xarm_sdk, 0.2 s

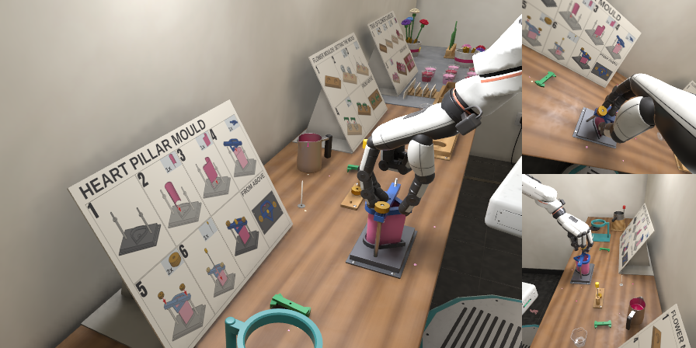R 298 434 136, 0 0 -100, 100 4 0, 30, tips 22 41 177, 35 97 179, 9 88 176, -14 57 94, -30 55 85. Base. Camera 25 1139 560, 56 -69 -46, -77 -63 0
arm.set_servo_cartesian([297.8, 434.3, 135.9, 179.9, 0.3, 92.2])
arm.set_gripper_position(188)
arm.move_thumb(21.8, 40.9, 176.9)
arm.move_index(34.7, 97.1, 179.0)
arm.move_middle(9.0, 87.7, 176.5)
arm.move_ring(-13.7, 57.0, 93.6)
arm.move_little(-29.9, 55.1, 84.8)
base.move(0.0, 0.0, 0.0)

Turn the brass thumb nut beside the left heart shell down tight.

arm.set_servo_cartesian([318.4, 438.0, 135.4, 180.0, 0.6, 92.2])
arm.set_gripper_position(174)
arm.move_thumb(21.6, 41.4, 176.4)
arm.move_index(32.8, 90.1, 177.9)
arm.move_middle(9.0, 91.0, 177.7)
arm.move_ring(-13.8, 57.0, 92.8)
arm.move_little(-29.5, 55.1, 85.0)
base.move(0.1, 0.1, 0.0)
